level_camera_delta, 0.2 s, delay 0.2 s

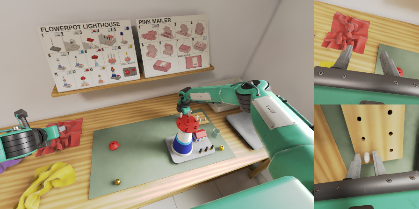R 175 732 634, 0 100 0, 25 0 -97, 26. L -456 506 359, -25 67 70, 94 0 34, 61. Base. Head -15 44. Camera 1553, 0 69 72, 100 0 0

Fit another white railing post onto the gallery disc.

R500501500500500500474 L500500500 B500500500
